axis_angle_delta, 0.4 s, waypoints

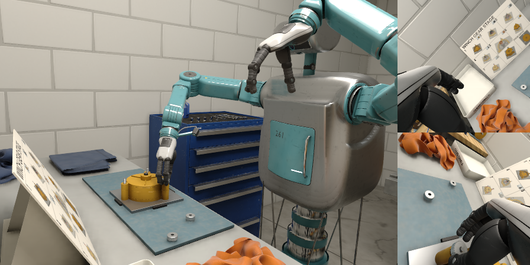R 527 -152 894, -1 0 -100, 67 75 -1, 31, tips 11 21 125, 21 67 125, 4 67 125. L 447 220 1212, 0 0 -100, -100 0 0, 96, tips 15 12 123, 21 -106 124, 4 -106 125. Base. Camera 902 710 1226, -49 -86 -18, -87 49 4

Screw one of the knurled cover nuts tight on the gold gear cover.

right position: 0.2 -2.7 0.0; rotation: 0.24 -0.81 -0.53 0.5; gripper: 2.5; thumb: 0.4 0.6 0.0; index: 0.0 0.0 0.0; middle: 0.0 0.0 0.0
left position: -0.1 0.0 0.0
base: 0.0 0.0 0.1
